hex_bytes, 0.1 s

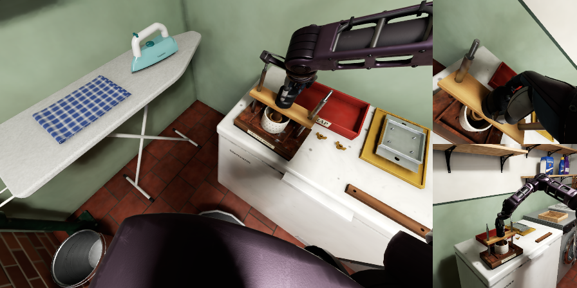R 220 352 379, 0 100 0, 65 0 76, 47, tips 13 11 105, 17 70 105, 3 70 105, -10 65 102, -24 87 87. Base. Head 15 60. Camera 552, 0 87 49, 100 0 0

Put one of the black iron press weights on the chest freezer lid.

8028047A780080080099B8008008008008008008008008008007F28007FF7E7806800800800800800
